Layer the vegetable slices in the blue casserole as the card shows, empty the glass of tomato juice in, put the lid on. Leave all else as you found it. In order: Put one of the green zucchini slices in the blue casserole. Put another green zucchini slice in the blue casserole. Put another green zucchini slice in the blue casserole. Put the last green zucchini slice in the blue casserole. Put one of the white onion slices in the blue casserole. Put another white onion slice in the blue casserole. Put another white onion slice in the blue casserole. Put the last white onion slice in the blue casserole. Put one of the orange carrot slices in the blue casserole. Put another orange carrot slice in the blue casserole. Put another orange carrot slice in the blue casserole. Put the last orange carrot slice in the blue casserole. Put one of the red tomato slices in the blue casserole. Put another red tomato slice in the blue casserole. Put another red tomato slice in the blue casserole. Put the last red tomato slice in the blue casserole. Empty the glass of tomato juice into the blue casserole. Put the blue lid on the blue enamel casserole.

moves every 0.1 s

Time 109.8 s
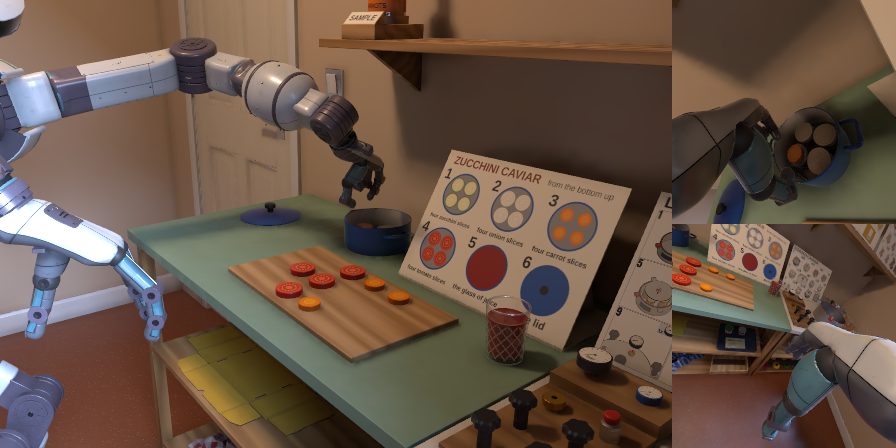C518 R424587423500600500600500509119t521486652i530630654m506630655e310465393 L513603609489598515435505425034t523479638i523404640m509446593e411524649

L483499445496518500500e499495500
L484499445496518500500e499497500
L483500445496518500500e501497497
L482500445496518500500e502499496
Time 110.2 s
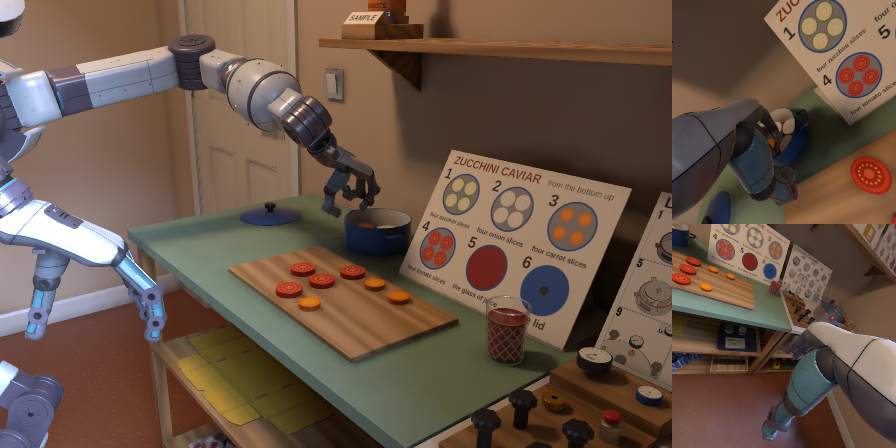C518 R424587423500600500600500509119t521486652i530630654m506630655e310465393 L506603586494599514417502445034t523479638i523404640m509446593e411523648

L483500445496518499500e503500495
L483501445496519499500e504500493
L483501445496519500500e505502492
L483501446495518500500e506502490
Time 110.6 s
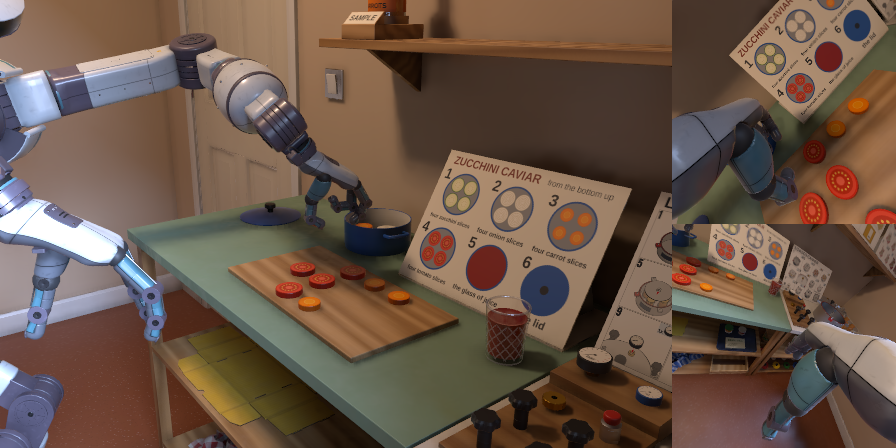C518 R424587423500600500600500509119t521486652i530630654m506630655e310465393 L498603563498599510405501469034t523479638i523404640m509446593e413522645

L484501446495518500500e506501489
L484501446496519500500e508504486
L483507447496519499500e508509488
L484513449495519499500e509512487
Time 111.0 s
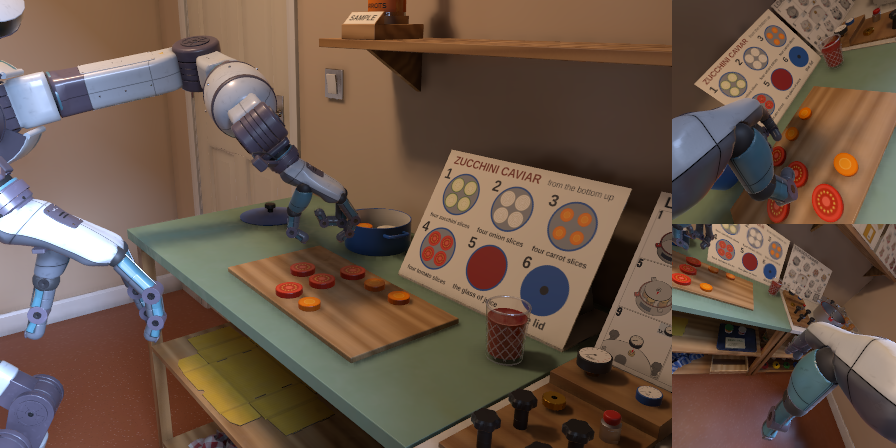C518 R424587423500600500600500509119t521486652i530630654m506630655e310465393 L491604540500600506400501496034t523479638i523404640m509446593e416524639

L486525455495518500500e509518487
L489534462496516500500e509524488
L494534476497511499500e506524494
L497527489498505499500e503518498
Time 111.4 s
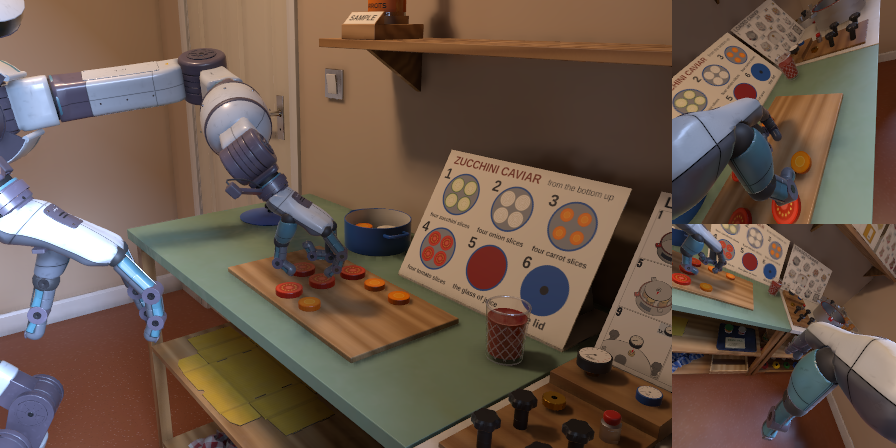C518 R424587422500600500600500509119t521486652i530630654m506630655e310465394 L486616524502600501402501518034t523479638i523404640m509446593e419531634

L499516497498502500500
L500507499
hold
hold
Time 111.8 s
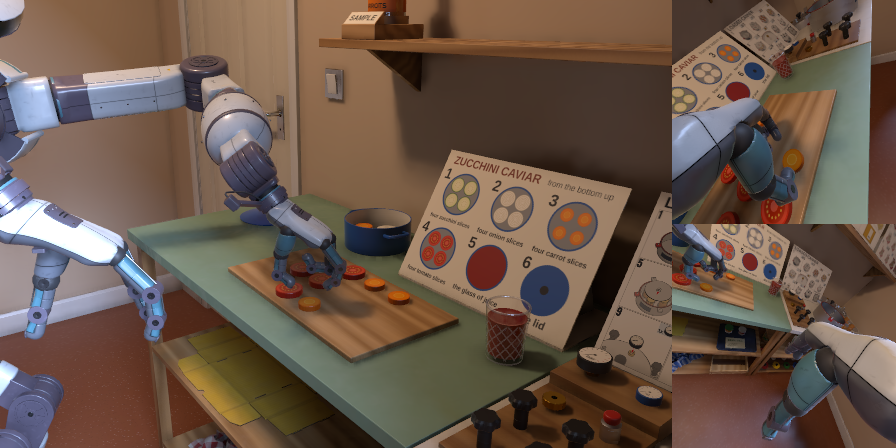C518 R424587423500600500600500509119t521486652i530630654m506630655e310465393 L486620523502600499402502520034t523479638i523404640m509446593e420535634

hold
L500508499
L500516498
L500519498
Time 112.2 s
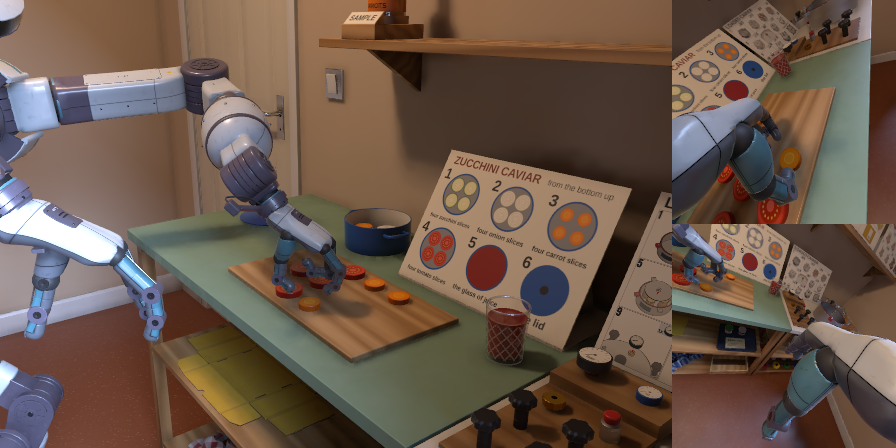C518 R424587423500600500600500509119t521486652i530630654m506630655e310465393 L486623522501600499402502520034t523479638i523404640m509446593e420537634

L501516500e502507496
L500512500
L500508500
L500505500
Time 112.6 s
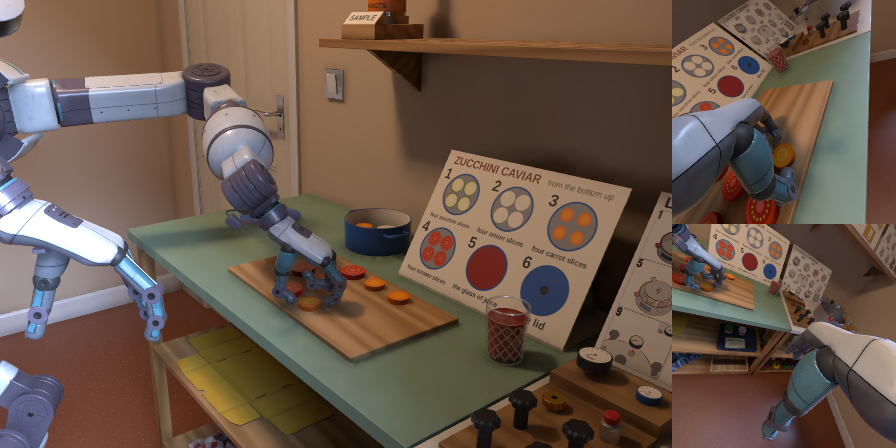C518 R424587423500600500600500509119t521486652i530630654m506630655e310465393 L486629522502600499402502520034t523479638i523404640m509446593e421540633

L500503501
hold
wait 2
L501504501t501497495i501503495
L502506501t500498500i500502500
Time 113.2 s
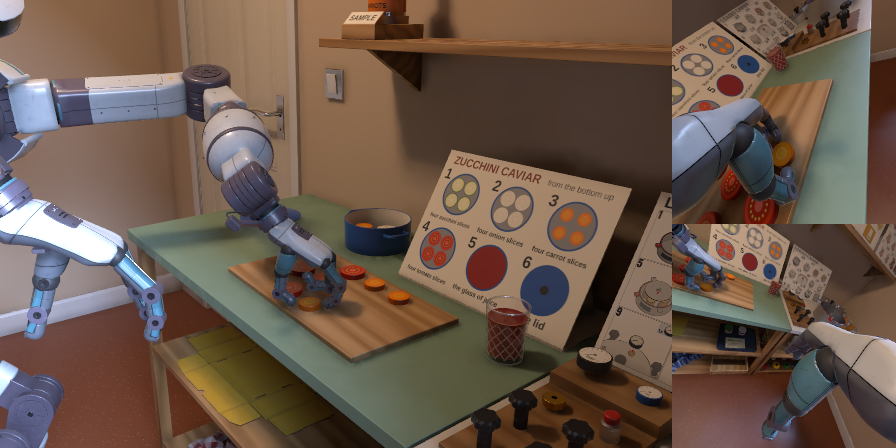C518 R424587423500600500600500509119t521486652i530630654m506630655e310465393 L486629522501600499402502520032t524478637i524406639m509446593e421540633

L502506501t500496499i500504499m500500498
Lt500493499i501506499m500501496
L500505501501500500500t500491498i501508497
L500504500i501506498m500500496
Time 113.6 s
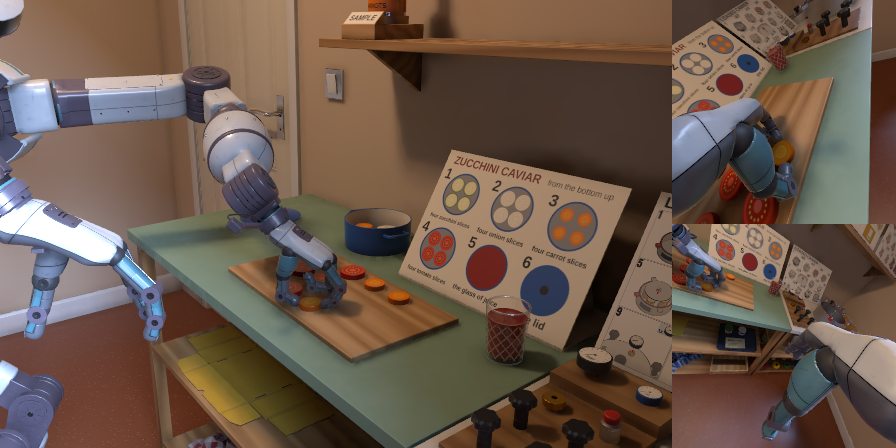C518 R424587423500600500600500509119t521486652i530630654m506630655e310465393 L486630523502600500402502520023t524472635i525412636m509447589e421541633

L500502500t501494497i501505497m500500496
Lt501499498i500500498m500500496
Li500499500m500500496
Lm500499500
